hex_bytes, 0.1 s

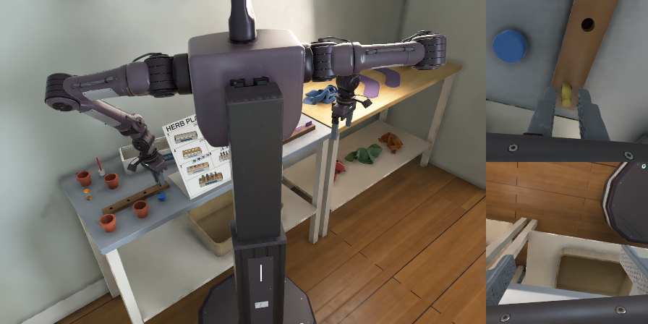R 352 787 1259, 0 100 0, -62 0 -79, 110. L -374 944 1176, 9 99 10, -75 0 67, 22. Base. Camera 985, -2 59 81, 100 4 0

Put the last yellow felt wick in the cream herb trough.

8008008008008008000008007FD813800800800CD1800800800
